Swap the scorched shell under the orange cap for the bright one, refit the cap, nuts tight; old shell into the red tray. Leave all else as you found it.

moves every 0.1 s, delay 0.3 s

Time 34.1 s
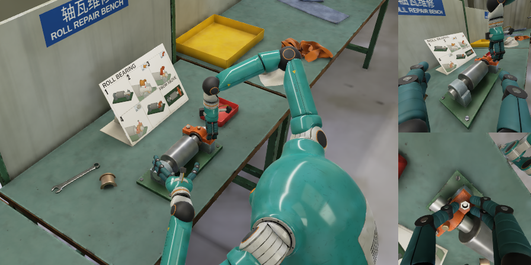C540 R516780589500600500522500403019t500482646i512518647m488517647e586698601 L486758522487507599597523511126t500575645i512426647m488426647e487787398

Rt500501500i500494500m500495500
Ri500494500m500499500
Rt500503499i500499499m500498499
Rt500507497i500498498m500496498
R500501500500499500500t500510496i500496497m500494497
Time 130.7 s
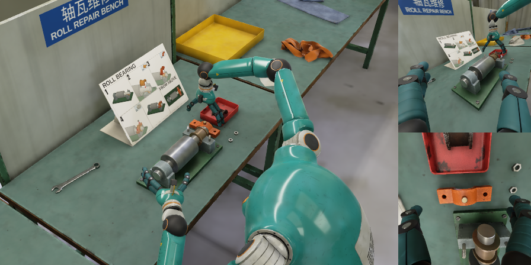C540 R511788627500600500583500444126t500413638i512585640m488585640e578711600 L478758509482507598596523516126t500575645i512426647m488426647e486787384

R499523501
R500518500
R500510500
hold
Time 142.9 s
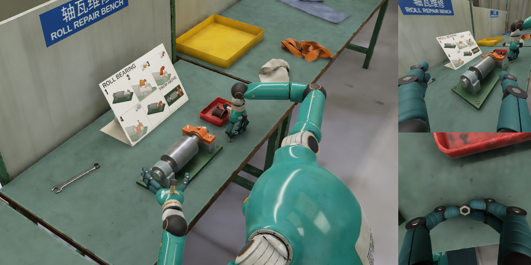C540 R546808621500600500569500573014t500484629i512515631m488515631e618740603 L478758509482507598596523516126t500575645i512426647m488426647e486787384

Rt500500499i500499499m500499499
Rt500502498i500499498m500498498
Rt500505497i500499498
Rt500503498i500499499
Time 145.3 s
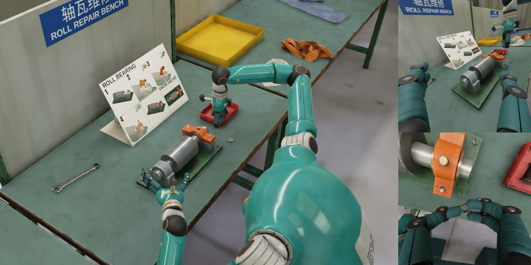C540 R521774594500600501515499599008t500486629i512511631m488511631e594713602 L478758509482507598596523516126t500575645i512426647m488426647e486787384

hold
hold
R500500500
hold
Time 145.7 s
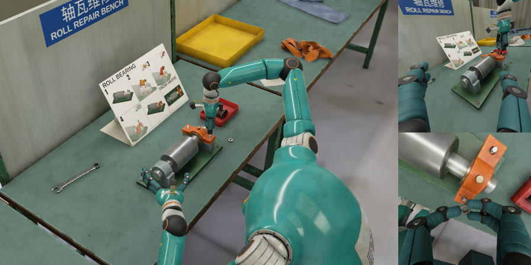C540 R516774589500600500503500600008t500486629i512511631m488511631e590710601 L478758509482507598596523516126t500575645i512426647m488426647e486787384

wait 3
R500509499
R500517499
R500519499
R500516499
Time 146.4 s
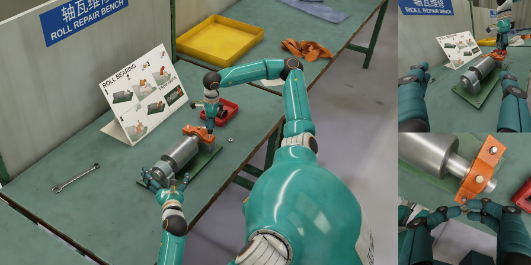C540 R516775589499600500503500600008t500486629i512511631m488511631e590710601 L478758509482507598596523516126t500575645i512426647m488426647e486787384

R500512499
R500508500500503500500
R500504501500517500500
R500502500500532500500t500504499i500495497
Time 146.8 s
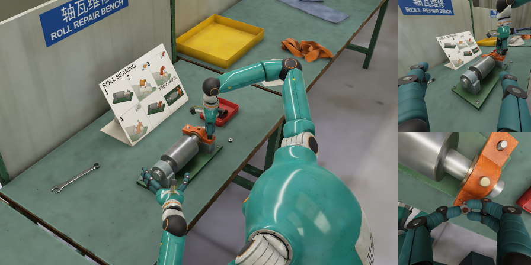C540 R516782588500600500503500600008t500486629i512511631m488511631e588710601 L478758509482507598596523516126t500575645i512426647m488426647e486787384

R500501500500539500500
R500501500500541500500
R500501500500541500500e500502501
R500501500500541501500
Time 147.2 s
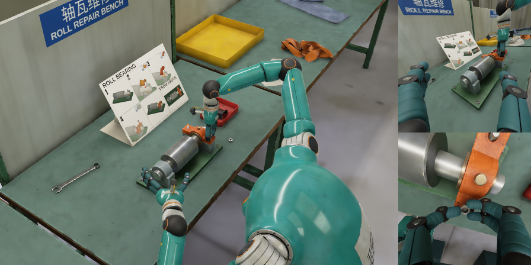C540 R516784588500600500534500594008t500486629i512511631m488511630e588709601 L478758509482507598596523516126t500575645i512426647m488426647e486787384

R500501500500541501500
R500501499500541500500
R500501499499541500500
R500501499499538501500
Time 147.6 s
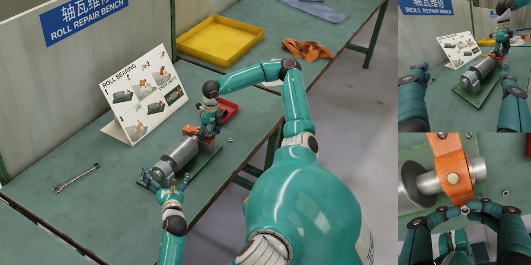C540 R516784588500600500581500558008t500486630i512511631m488511630e588710601 L478758509482507598596523516126t500575645i512426647m488426647e486787384

R500501499500524500500
R500501499500509500500
hold
hold
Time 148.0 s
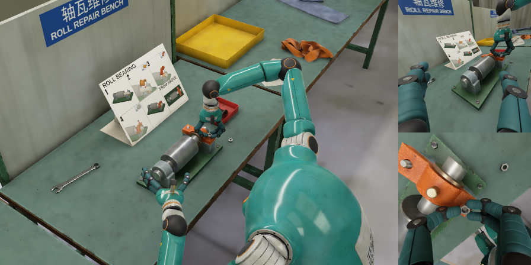C540 R516784588500600500600500506008t500486630i512511631m488511630e588709601 L478758509482507598596523516126t500575645i512426647m488426647e486787384

Rt500504498i500496498m500496498
Rt500501499i500499499m500499499
Rt500499500i500501500m500501500
R501499500500499500500t500498500i500502500m500502500
R504488502500496500500t500496500i500504500m500504500
R509476507500490500500t500496500i500505500m500505500
R523477520500474500500t500494500i500508500m500507500
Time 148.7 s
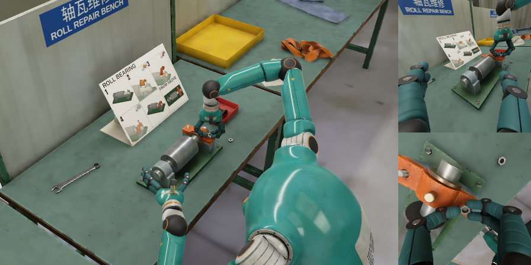C540 R516784588500600500600500503011t500484630i512512631m488512630e588709601 L478758509482507598596523516126t500575645i512426647m488426647e486787384

R537487531500459499500t500496500
R542504536500453499500t500498500e541548508
R540520534500455499500e537547503
R531536526501466499500e530537499
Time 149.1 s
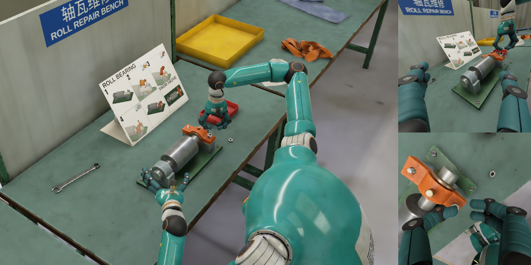C540 R525775596500600500593500538023t500478630i512519631m488519630e600721604 L478758508482507598596523516126t500575645i512426647m488426647e486787384

R519545517501477500500e522525497
R512542510501486499500
R507530506500492499500
R503515502500496500500
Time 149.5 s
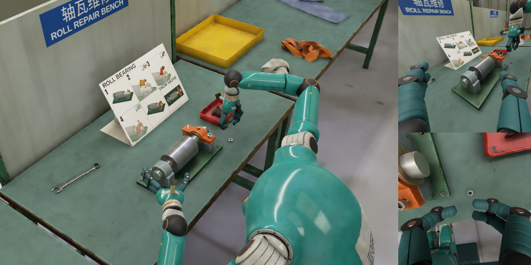C540 R538789607499600500562501579025t500478630i512521631m488520630e613737605 L478758509482507598596523516126t500575645i512426647m488426647e486787384

hold
hold
R500500500
hold
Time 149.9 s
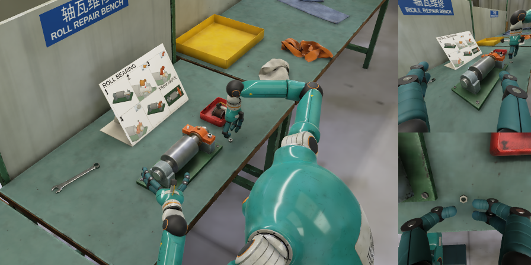C540 R540797609500600500555500584025t500478630i512521631m488520630e615739604 L478758509482507598596523516126t500575645i512426647m488426647e485787384

hold
R499514500500505500500
R498527500500508500500
R498526500500506500500
R499518500
R500509499500501500500
